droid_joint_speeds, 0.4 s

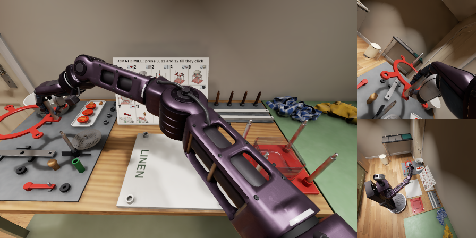R joints 94 -9 -85 42 120 -42 -36, 590 253 232, 10 39 -92, 26 88 40, 8, tips 13 26 104, 20 46 105, 6 46 104, -9 36 47, -18 35 43. Torso joints 658. Base. Head -14 41. Camera 134 -20 527, 73 -18 -66, -24 -97 0

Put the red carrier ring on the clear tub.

[0.00, 0.28, -0.05, 0.45, -0.11, 0.10, 0.22, 1.00, 0.000, 0.000, 0.000, 0.000, 0.000, 0.000, 0.000, 0.000, 0.000, 0.000, 0.000, 0.000, 0.000, 0.000, 0.000, 0.004, 0.000, 0.000, 0.000, 0.00, 0.00]
